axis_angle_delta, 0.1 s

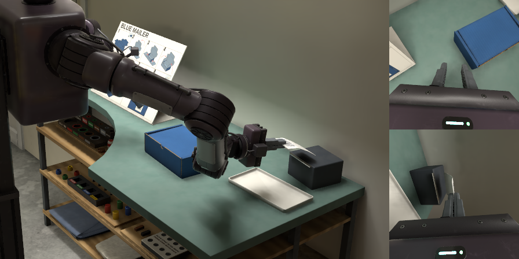R 652 -226 138, 99 -5 -13, 13 -1 99, 0. L 443 238 143, 50 -31 -81, -53 -85 0, 30. Base. Camera -440 -1514 901, 49 78 -40, 85 -52 3

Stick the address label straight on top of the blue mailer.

right position: -3.5 3.7 0.8; rotation: -0.24 0.63 0.74 1.1; gripper: 0.0
left position: 0.0 0.0 -0.1; rotation: 0.99 0.02 -0.12 0.1
base: 0.0 0.0 0.0
